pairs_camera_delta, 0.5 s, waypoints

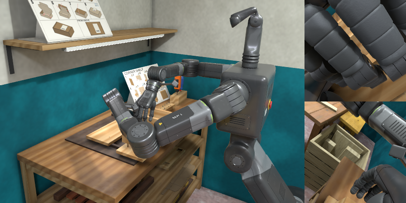R -21 88 1184, -2 94 34, -50 28 -82, 35, tips 14 22 124, 21 72 125, 5 72 125, -13 72 122, -28 74 109. L -108 145 1253, -3 94 34, -50 27 -82, 35, tips 15 -22 125, 21 -72 125, 4 -72 125, -13 -72 122, -28 -74 109. Base. Camera 689, 3 -94 -34

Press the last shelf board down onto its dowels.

R: position x=-8 y=+72 z=+27 rotation rx=-0.2 ry=-0.1 rz=+0.1 grip=-1 thumb thumb_x=+0 thumb_y=+0 thumb_z=+0 index index_x=-1 index_y=-1 index_z=+0 middle middle_x=+0 middle_y=+0 middle_z=+0 little little_x=+0 little_y=+0 little_z=+0 | L: position x=+0 y=+0 z=+2 rotation rx=+0.0 ry=-0.1 rz=+0.1 grip=-1 thumb thumb_x=+1 thumb_y=-1 thumb_z=+0 index index_x=+0 index_y=+1 index_z=+0 middle middle_x=+0 middle_y=+0 middle_z=+0 ring ring_x=+0 ring_y=+1 ring_z=+0 little little_x=+0 little_y=+0 little_z=+0 | base forward=+0 left=+0 turn_left=+0.0
